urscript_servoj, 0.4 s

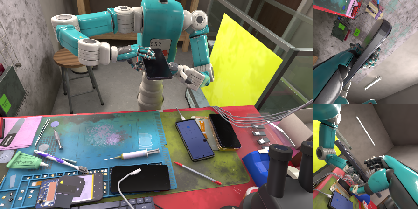R joints 96 68 -84 102 -10 60 98, 325 -99 969, -3 72 -69, -4 69 72, 54, tips 10 -1 82, 14 62 83, 2 63 83, -8 63 81, -18 63 71. L joints 43 13 -35 99 132 -51 109, 331 -67 1001, -9 -47 88, 15 87 47, 18, tips 32 -70 49, 18 -95 64, 3 -101 67, -12 -96 64, -26 -79 59. Torso joints 246. Camera 834 -178 1273, -71 19 -68, 16 98 10
servoj([1.6702, 1.1940, -1.4615, 1.7819, -0.1811, 1.0443, 1.7084]) # right
rq_move(38) # right
set_thumb([0.010, -0.001, 0.082]) # right
set_index([0.014, 0.062, 0.083]) # right
set_middle([0.002, 0.063, 0.083]) # right
set_ring([-0.008, 0.063, 0.081]) # right
set_little([-0.018, 0.063, 0.071]) # right
servoj([0.7536, 0.2233, -0.6026, 1.7337, 2.3107, -0.8965, 1.8951]) # left
rq_move(182) # left
set_thumb([0.032, -0.070, 0.049]) # left
set_index([0.018, -0.095, 0.064]) # left
set_middle([0.003, -0.101, 0.067]) # left
set_ring([-0.012, -0.096, 0.064]) # left
set_little([-0.026, -0.079, 0.059]) # left
set_torso([0.246])

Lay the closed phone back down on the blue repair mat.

servoj([1.6175, 1.2378, -1.4378, 1.6466, -0.1035, 1.2048, 1.6324]) # right
rq_move(141) # right
set_thumb([0.010, 0.010, 0.083]) # right
set_index([0.014, 0.051, 0.083]) # right
set_middle([0.002, 0.048, 0.083]) # right
set_ring([-0.008, 0.051, 0.080]) # right
set_little([-0.018, 0.049, 0.072]) # right
servoj([0.7552, 0.2230, -0.6029, 1.7339, 2.3103, -0.8953, 1.8965]) # left
set_thumb([0.031, -0.069, 0.049]) # left
set_index([0.018, -0.094, 0.064]) # left
set_ring([-0.011, -0.095, 0.064]) # left
set_little([-0.026, -0.080, 0.056]) # left
